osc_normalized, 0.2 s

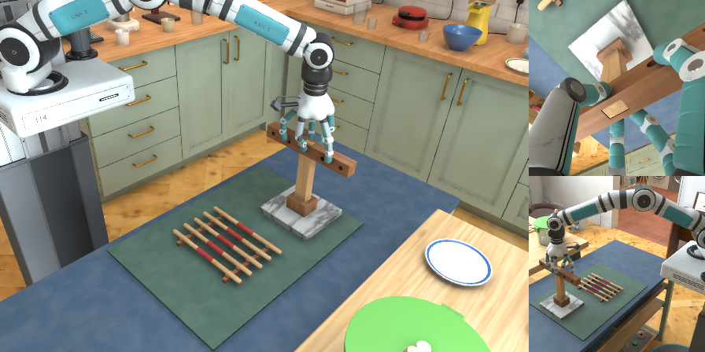R 608 455 255, 0 4 -100, -1 100 4, 31, tips 0 -25 149, 68 -24 146, 11 19 148, -13 19 147, -78 -27 147. Base. Camera 1203 -398 857, -54 62 -57, 73 68 5

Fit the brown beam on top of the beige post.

[0.001, 0.001, -0.002, 0.000, 0.000, 0.000, 0.57, 0.000, -0.039, -0.017, 0.324, -0.120, -0.145, 0.049, 0.058, 0.010, -0.030, 0.071, 0.017, -0.252, -0.087, -0.146, 0.000, 0.000, 0.000]
